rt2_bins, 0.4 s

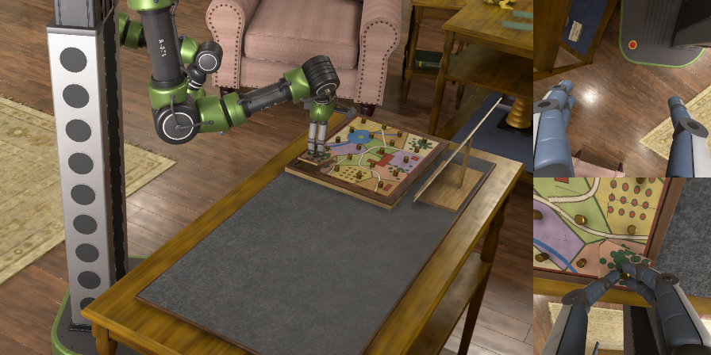R 468 -56 866, 0 0 -100, -24 -97 0, 3, tips 0 -11 145, 12 9 147, -12 9 147. L 128 221 739, 16 0 -99, -99 0 -16, 126, tips 0 75 145, 12 -74 147, -12 -74 147. Base. Camera 345 -1796 1826, 0 85 -52, 100 4 6

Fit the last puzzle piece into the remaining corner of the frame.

0 127 129 123 128 128 128 255 128 128 128 128 128 128 128 128 128 128 128 128 128 128 128 0 128 128 128 128 128 128 128 128 128 128 128 128
